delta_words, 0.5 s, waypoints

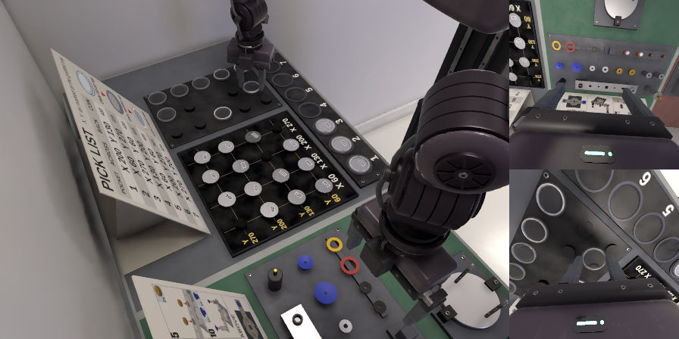R -22 684 834, 0 100 0, 96 0 -29, 45. L 161 505 212, 0 100 0, 47 0 -88, 110. Base. Camera 742, -2 79 62, 100 2 0

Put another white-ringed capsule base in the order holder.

R right 115 near 42 tipaway 0 close 6 L near 1 tipaway 0 B500500500
